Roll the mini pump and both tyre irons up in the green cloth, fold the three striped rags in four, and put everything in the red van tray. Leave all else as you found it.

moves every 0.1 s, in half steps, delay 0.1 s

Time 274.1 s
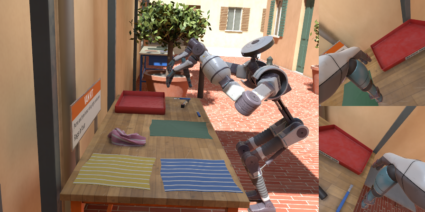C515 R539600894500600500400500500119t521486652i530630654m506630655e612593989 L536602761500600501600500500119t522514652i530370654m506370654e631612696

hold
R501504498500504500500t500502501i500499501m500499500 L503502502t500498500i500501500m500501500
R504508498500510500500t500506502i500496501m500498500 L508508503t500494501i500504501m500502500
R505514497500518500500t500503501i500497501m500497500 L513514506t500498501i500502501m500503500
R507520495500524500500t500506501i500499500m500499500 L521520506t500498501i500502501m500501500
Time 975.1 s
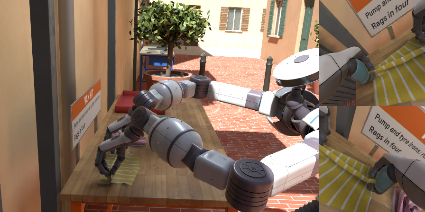C515 R459646589500600500400500498029t521533653i530583655m506583654e557588680 L460645532495600500600505502000t522449651i530429654m506430653e568611449

Rt500491500i500508500m500508500
R500500500
hold
hold
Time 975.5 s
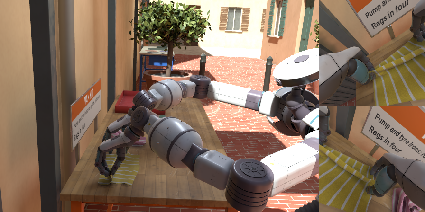C515 R459646589500600500400500498046t521525653i530591655m506591654e557588680 L460645532495600500600505502000t522449651i530429654m506430653e568611449

hold
hold
hold
R497500500
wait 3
R502502501t501501500
R502506501t501502500i500498500m500498500
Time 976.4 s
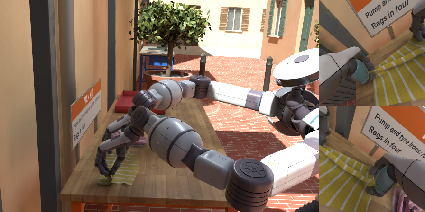C515 R459646589500600500400500498046t521525653i530591655m506591654e557588680 L460645532495600500600505502000t522449651i530429654m506430653e568611449

R502508501
R500510500499500502500t500502500i500498500
R500510500t500502500i500498500
R502510501t500505499i500496499m500499499
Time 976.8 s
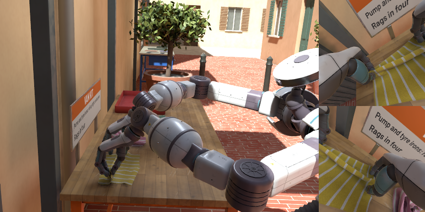C515 R459648589500600500400500498041t522527653i530589655m506589654e557590681 L460645532495600500600505502000t522449651i530429654m506430653e568611449

R502510501502500501500t500503500i500497500m500497500
R502510501t500502500i500498500m500499500
R503508500t500499500i500500501
hold
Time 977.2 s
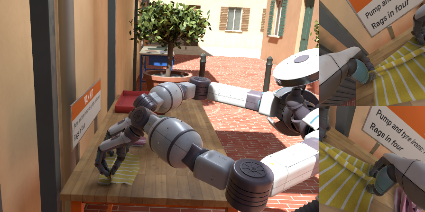C515 R459650589499600500400499498035t522531653i530586655m506587654e557591681 L460645532495600500600505502000t522449651i530429654m506430653e568611449

R500506500t500503500i500497500m500499500
Rt500507499i500495499m500497500
Rt500509498i500493498m500497499
Rt500505499i500495499m500497500
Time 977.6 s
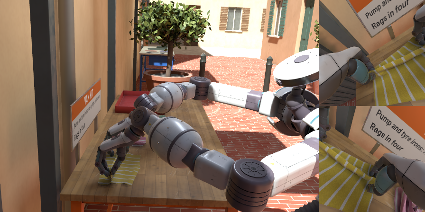C515 R459650589499600500400499498029t522535652i530583654m506586654e557591681 L460645532495600500600505502000t522449651i530429654m506430653e568611449

Rt500501500i500498500m500499500
Rt500498501i500501500
Ri500501500
Rt500498501
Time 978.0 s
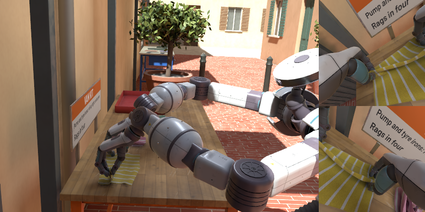C515 R459650589499600500400499498024t522537652i530581654m506584654e557591681 L460645532495600500600505502000t522449651i530429654m506430653e568611449

Rt500497501
Rt500499500i500499500m500499500
Rt500502500i500497500m500498500
Rt500504499i500496500m500497500
R497504500t500505499
Rt500505499i500496499m500498500
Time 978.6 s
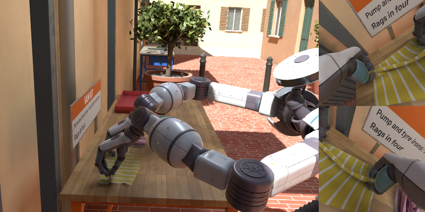C515 R459650589499600500400499498018t522541652i530577654m506581654e557591681 L460645532495600500600505502000t522449651i530429654m506430653e568611449

Rt500504499m500498499
Rm500498500
Ri500498500
hold
Rt500501500
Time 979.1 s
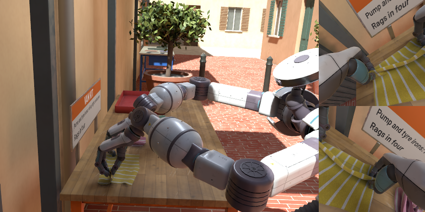C515 R459651589499600500400499498011t522544651i530574653m506578654e557591681 L460645532495600500600505502000t522449651i530429654m506430653e568611449

Rt500502500i500499500m500499500
Ri500499500
Ri500498500m500499500
Rt500501500m500499500
Rt500501500m500499500
Rt500503500i500497500m500498500
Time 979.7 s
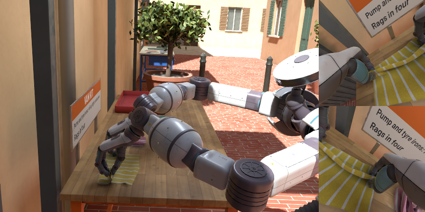C515 R459651589499600500400499498007t522547651i529572653m506577653e557591681 L460645532495600500600505502000t522449651i530429654m506430653e568611449

Rt500504499i500497499
R498502499500500500500i500497499m500498500
R498502499499500502500t500503499i500497499
R500502500m500498500
hold
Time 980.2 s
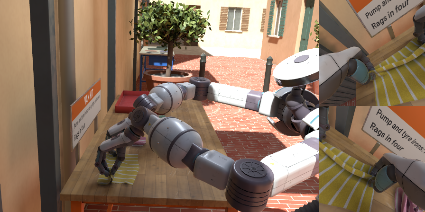C515 R459651589498600500400498498002t522549650i529569653m506574653e557591681 L460645532495600500600505502000t522449651i530429654m506430653e568611449

R500502500502500501500
R500502500500500503500t500503500
hold
Ri500497500m500499500
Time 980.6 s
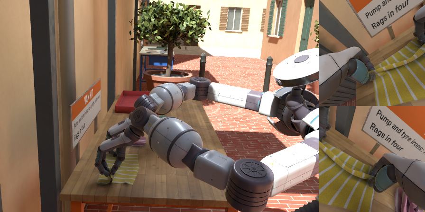C515 R459651589497600500400497498002t522549651i530570653m506573653e558591682 L460645532495600500600505502000t522449651i530429654m506430653e568611449

R497504500t501504499
R497504500500500503500i500496499m500498500
Rt501505499i500496499
Rm500498500
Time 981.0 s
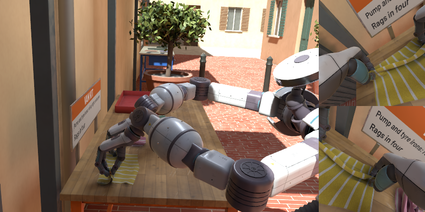C515 R459650589495600500400495498001t522549651i530569653m506572654e558591682 L460645532495600500600505502000t522449651i530429654m506430653e568611449

Ri500495499
Rt501506498m500498499
Ri500494498m500498499
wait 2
Rt501511496i499492497m500497499
Rt501512496i499491497
Rm500497499
hold
Rt502513496m500497499
hold
Ri500490496
Rm500497499
hold
R499502502 L499498502
R500496500 L499496502
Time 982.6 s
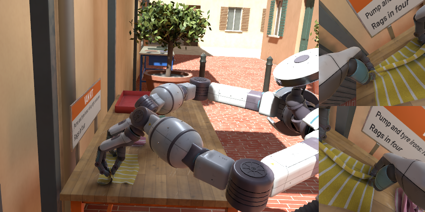C515 R459650589496600500400496498000t522550652i530569654m506570653e558591682 L460645532495600500600505502000t522449651i530429654m506430653e568611449

R500490500 L500492500
R500482500e500484497 L500488500
R500478500 L500484500
R500478500 L500484500
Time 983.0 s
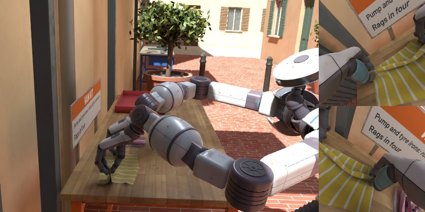C515 R458647589495600500400495498000t522550652i530569654m506570653e558589682 L460642532495600500600505502000t522449651i530429654m506430653e568610449

R500482500 L498486499
R500480500 L497488500
R501480498 L500488500
R501480498 L500486500e502490497
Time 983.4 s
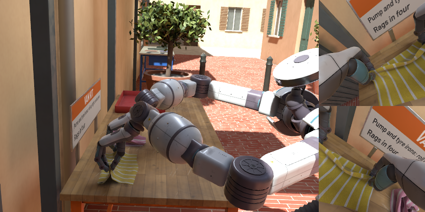C515 R459643589496600500400496498000t522550652i530569654m506570653e558587682 L460639532495600500600505502000t522449651i530429654m506430653e567608450

R500480500 L500486500e502488497
R500478500 L500486500
R500480500 L499488502
R500482497 L497486500
